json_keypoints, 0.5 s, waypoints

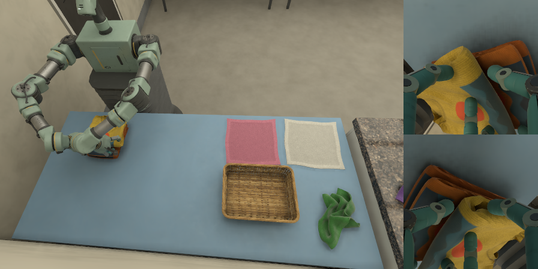R 502 -90 872, -46 0 -89, -89 -4 46, 48, tips 0 -32 147, 28 16 147, -28 16 147. L 502 39 872, -45 0 -89, 89 4 -45, 48, tips 0 32 147, 28 -16 147, -28 -16 147. Base. Camera 969 612 1835, -49 -10 -87, -8 99 -7
{"right": {"points": [556.8, -89.7, 978.5, 532.2, -88.2, 856.2, 471.8, -91.2, 887.2], "thumb": [0.0, -32.0, 146.7], "index": [27.8, 15.9, 146.7], "middle": [-27.7, 15.9, 146.7]}, "left": {"points": [556.4, 38.9, 979.4, 532.2, 40.6, 857.1, 471.8, 37.6, 887.8], "thumb": [0.0, 31.9, 146.7], "index": [27.5, -16.1, 146.7], "middle": [-27.9, -15.7, 147.1]}, "base": [0.0, 0.0, 0.000]}

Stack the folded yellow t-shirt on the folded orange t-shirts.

{"right": {"points": [555.6, -88.9, 975.1, 526.3, -87.7, 855.3, 475.6, -90.2, 881.2], "thumb": [0.0, -26.8, 146.6], "index": [22.7, 12.9, 146.7], "middle": [-22.7, 12.9, 146.7]}, "left": {"points": [554.9, 39.4, 975.9, 525.6, 40.7, 856.2, 475.5, 38.3, 881.6], "thumb": [0.0, 26.9, 146.7], "index": [23.5, -13.1, 146.7], "middle": [-21.8, -12.7, 147.1]}, "base": [0.0, 0.2, 0.000]}
